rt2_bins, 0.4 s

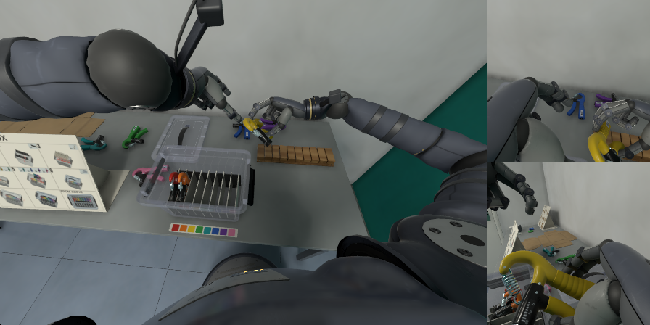R 477 -153 289, -19 79 -58, 80 47 37, 51, tips 14 14 124, 23 78 125, 6 80 125, -10 42 56, -22 42 51. L 448 -64 398, 11 -61 -78, -99 -14 -4, 75, tips 15 -2 124, 24 -91 125, 6 -92 125, -10 -40 66, -21 -39 59. Base. Camera 121 -18 621, 57 -14 -81, -24 -97 0

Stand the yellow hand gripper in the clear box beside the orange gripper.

0 132 134 140 137 134 117 161 128 128 128 128 128 128 128 128 128 128 128 128 128 128 128 128 128 128 128 128 128 55 128 128 128 128 128 128 128 128 128 128 128 128 128 128 128 128 128 128
